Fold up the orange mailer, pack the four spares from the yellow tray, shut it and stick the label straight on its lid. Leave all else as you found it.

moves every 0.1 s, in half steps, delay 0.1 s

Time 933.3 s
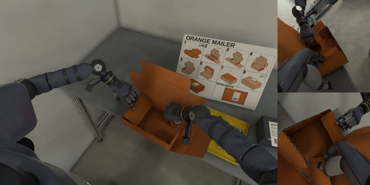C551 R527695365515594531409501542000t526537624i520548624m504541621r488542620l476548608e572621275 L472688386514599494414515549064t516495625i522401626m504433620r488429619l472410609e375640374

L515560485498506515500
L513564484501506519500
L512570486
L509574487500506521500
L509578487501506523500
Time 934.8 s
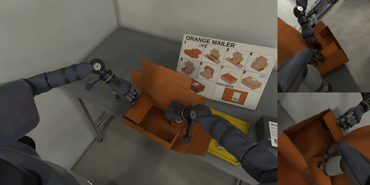C551 R529695365516594531410501543000t526538624i520549625m504541621r488542620l475548609e572620275 L472687388515599495414516548071t515498624i521400623m504424623r488418621l472406608e374641373

Li500518502m499463499r498476498
R495510502499498502500 Li499519502m499459498r497474497
Li499520502m499460497r497476497
Li499518501m498461496r499487498
Li499517501m499459495r501510502
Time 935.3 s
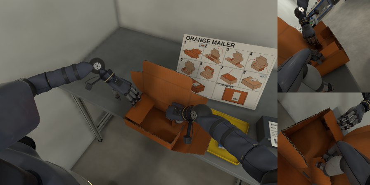C551 R529695365516594531410501543000t526538624i520549625m504541621r488542620l476548609e573620275 L472686388516599495414517548072t515499624i521406624m504417624r486392619l472406608e374640373

R496510500 Li499517501r502515503
R499510493 Li499517501r501513502
R502510488m500501500l499500500 Li499518501
R503510486t495533483l499500500
R504510484
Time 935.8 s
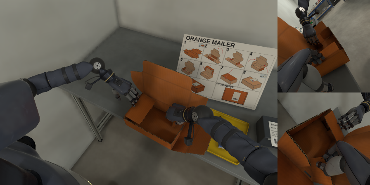C551 R530695363516594531410501543000t525538624i521550625m504542621r488542620l473549609e573620273 L472686388517598495414517548073t514499624i521407625m504415623r487407622l472406608e374640374

R506510485 Li499518501
R504510489 Lm499470497
Li501509500m500516503
Rt498532484i498479490m501498499 Li501505500m501524505
R496508503 L494526503i501503501m501523504
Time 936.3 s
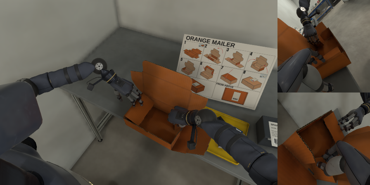C551 R531695360515594532410500543000t523539623i521550625m504544621r488542620l473549609e574620270 L474686386516598494415517549081t514499624i520417626m503389623r487407622l472406608e375641374

Li501502501m500514502
R497510501 Li502501501
R497514501 Li502501500
R497518501 Li502500500m500501500
R497524501 Li502500501
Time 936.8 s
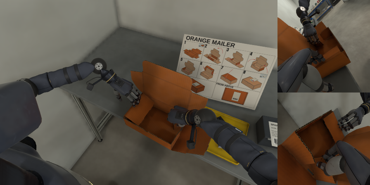C551 R531695361515594532410500543000t524539624i521550626m505544621r488542620l473549609e574620270 L474686387516599494415517549073t515499624i521413626m504408625r487407622l472406608e375641374

R498526499 Li502500501
Rt497533483i498480490 L501522498i502500501
R501526498 Li502500500
hold
R499526497 Li501500500m501501500
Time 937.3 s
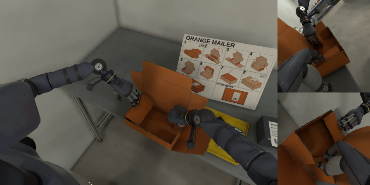C551 R531695361515594532410500543000t524539624i521550625m505543621r488542620l473549609e574620270 L474687387516599494414517549075t515499624i521410626m504407625r487407622l472406608e375641374

Lm501502500
R499528497 L502518501503502506500t500502500i501497501m501500500r500498500l500498499
R499530497 L503510499512502511500t500505500i501494501m501496501r500495500l500496498
L505502496523502517500i501494500m501496501l500496498
L507494495528504520500i500497500m500497501
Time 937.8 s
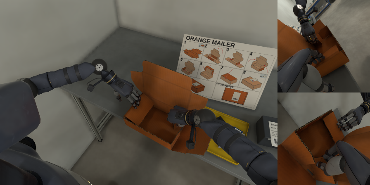C551 R531695361515593532410500543000t524539624i521550625m505543621r488542620l473549609e574620270 L474687386512599500414511550084t514502624i522403626m504403625r487404622l473406607e375640374

L510490494527504522500
L513494493516502516500
L514502492501500507500
L514508492490498501500m500501500
L514510492487496499500
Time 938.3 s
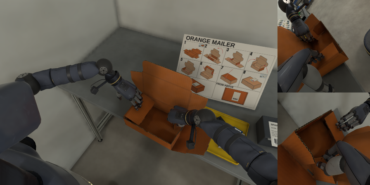C551 R531695361515593532410500543000t524539624i521550625m505543621r488542620l473549609e574620270 L475685384500599512415494552087t514504624i522401626m504401626r487402622l473405607e379636377

Li499501499
L507504499496500500500m500501499
L504502502498500499500
hold
hold
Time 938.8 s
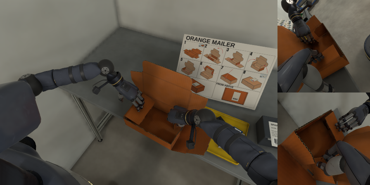C551 R531695361515593532410500543000t524539624i521550625m505543621r488542620l473549609e574620270 L477686382501600507414498551086t514504624i521403625m504403625r487402622l473405607e381638377

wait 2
L502504505
hold
L502504505i500500501m500500501
L502504505
hold
Li500501500
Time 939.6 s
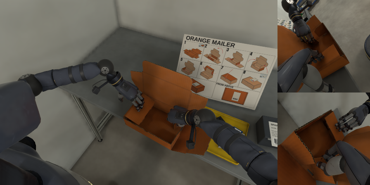C551 R531695361515593532410500543000t524539624i521550625m505543621r488542620l473549609e574620270 L477686383501600507414498551087t514504624i521402626m504402625r487402622l473405607e381638377

L503504504t501497500i500502500m499503500r500502500l500499500
L505510498496502500500t501496501i500501500m500501500
L508516493493504501500t501491501i500503501m500502500r500504500l500501500
L510520490490506501500t500487501i500506501m500503500
L511520488490506501500t500491500i500504500r500504500l500502501
L511518492492504498500t500492500i500505500m500504500r500503500l500502501
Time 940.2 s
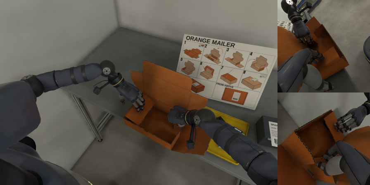C551 R531695361515593532410500543000t524539624i521550625m505543621r488542620l473549609e574620270 L478688381502600501415501553072t515493625i520407626m504405625r487406622l473406607e383640376

L507516495493502496500t500497500m500504500r500505500l500504502
L505514498494500494500t500494499i500505500m500505500
L507514499494500494500t500497499m500504500r500505500l500504501e497504496
L507514499495500493500t500499499m500504500r500505500l500505501
L507514499497500494500t500498500i501504500m500505500r500507500l500506500
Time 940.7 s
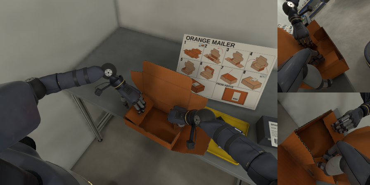C551 R531695361515593532410500543000t524539624i521550625m505543621r488542620l473549609e574620270 L480691379506600496416507554059t515485625i520412626m504411625r487412622l473410609e383642376

L505516498497500496500i501505500m500505500r500506500l500505500
L506516501t500497500m500504500
L504516500t500496499i500504499m500504500r500504500l500503500
L504518502501500503500t500496499i500504499m500504500r500504500l500504500
L504518502502500505500t500496500i500504500m500505500r500504500l500504500
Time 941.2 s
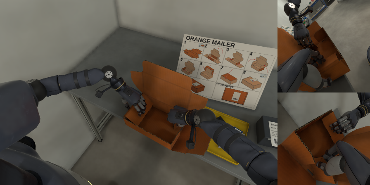C551 R531695361515593532410500543000t524539624i521550625m505543621r488542620l473549609e574620270 L481693378510599494416512554050t516482624i521418626m504417625r487420622l473418609e383644375

L504518502502500505500t500496500i500504500m500505500r500504500l500504500
L501518503503500506500i500504500m500504500r500501500l500503500
L500518504503500506500t500496499i500504500m500504500r500501500l500504500
L500516504503500506500t500496499r500501500
L500516504t500496499i500503500m500503500l500503500
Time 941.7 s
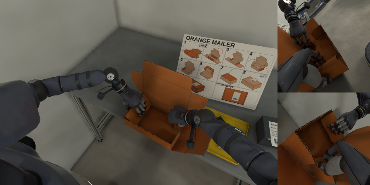C551 R531695361515593532410500543000t524539624i521550625m505543621r488542620l473549609e574620270 L481696378506600496416507554040t515478624i521423625m504423625r487424622l473424609e385644375

L500516504502500505500t500496500i500503500
L498516504502500505500i500503500m500502500r500501500l500502500
L500514504503500504500t500496500i500503500m500502500
L498512504503500504500t500494499i500504500m500503500r500501500l500502500
L498510504t500493499i500505500m500504500r500501500l500502500
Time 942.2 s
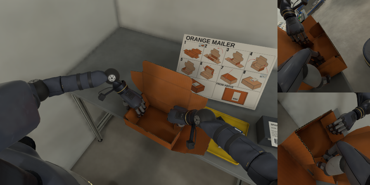C551 R531695361515593532410500543000t524539624i521550625m505543621r488542620l473549609e574620270 L481698378503600498416503554034t515475624i521426625m504425625r487426622l473427609e386644375

L497510505501500503500t501492498i500506499r500502500
Lt501491498i500506499m500505499l500502500
L497508505i500506499r500502500l500502500
L497506505498500499500i500506499
L496506507496500498500m500504500r500502500
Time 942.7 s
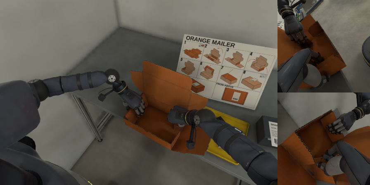C551 R531695361515593532410500543000t524539624i521550625m505543621r488542620l473549609e574620270 L480699379501600499416502554027t515470623i521429625m504428625r487428622l472430609e386644375

L497506505496500498500i500506499l500501500
Li500507499m500505499
Lr500502500l500501500
Lm500505499l500501500
Lt501492498i500508498m501506498r500502499
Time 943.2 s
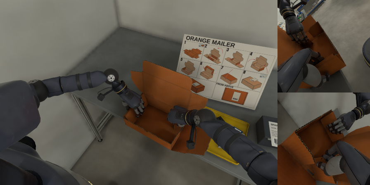C551 R531695361515593532410500543000t524539624i521550625m505543621r488542620l473549609e574620270 L480699379503600498416504554025t515469623i521430625m504429625r487430622l472432609e385644375

L498504508503500504500t502484496i499512497m501507498r500503499
L497502510503500506500t502483495m500507498
L500502509503500506500t502484495i499513497m500508498l500501500
Lt501485495i500514496m500510497r500503500l500502500
Lt502484494i500515496
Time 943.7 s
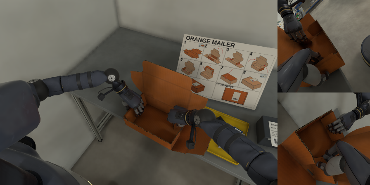C551 R531695361515593532410500543000t524539624i521550625m505543621r488542620l473549609e574620270 L479699379500600500416500555019t516465622i520431625m504431625r487431621l472432609e386644375

R499532497 Lt502483494i500515496m500510497r500503499l500502500
Lt502481493i499515496r500504499
L502500505t502480493i499516496m500510497
Lt502479492i499517495m501511497l500502500
Lt502478491i500518494m501511496
